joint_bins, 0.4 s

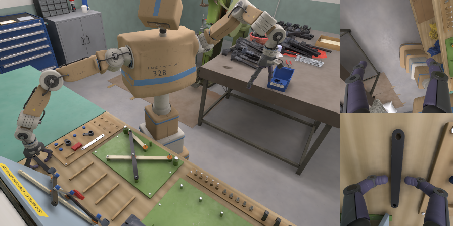R joints 42 89 -111 54 -24 33 -36, 83 -747 -8, 0 0 -100, -39 92 0, 31, tips 0 -24 130, 0 23 130. L joints 142 14 -146 71 -75 58 -141, 445 308 390, 0 0 -100, 0 -100 0, 126, tips 0 75 146, 0 -74 147. Torso joints 552. Base. Camera 1014 -544 900, -68 41 -61, 50 87 3

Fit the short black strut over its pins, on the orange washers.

126 126 127 126 130 130 130 47 128 133 128 128 124 128 128 128 128 128 128 128 128 255 128 128 128 128 128 128 128 128 128 128
